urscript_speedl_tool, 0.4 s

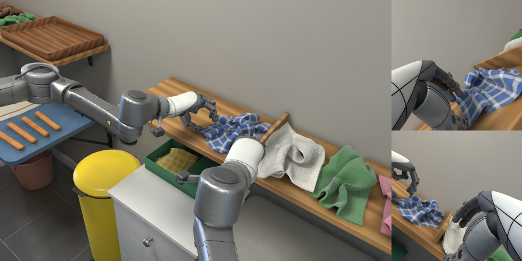R 148 484 525, 26 82 51, 38 -58 72, 59, tips 12 13 134, 26 89 135, 7 88 135, -11 44 71. L 68 527 748, 55 79 29, -69 62 -37, 33, tips 15 -27 134, 26 -75 135, 7 -76 135, -11 -43 71. Base. Camera 1637, 4 60 80, 100 -7 0

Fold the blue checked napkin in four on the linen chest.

speedl(in_tool([0.000, 0.000, 0.000, 0.00, 0.00, 0.00]), a=5) # right
rq_move(109) # right
set_thumb([0.000, 0.000, 0.000]) # right
set_index([0.000, 0.000, 0.000]) # right
set_middle([0.000, 0.000, 0.000]) # right
set_ring([0.000, 0.000, 0.000]) # right
speedl(in_tool([-0.056, 0.028, -0.023, 0.00, -0.01, -0.02]), a=5) # left
rq_move(165) # left
set_thumb([0.000, 0.000, 0.000]) # left
set_index([0.000, 0.000, 0.000]) # left
set_middle([0.000, 0.000, 0.000]) # left
set_ring([0.000, 0.000, 0.000]) # left
set_base([0.000, 0.000, 0.000])
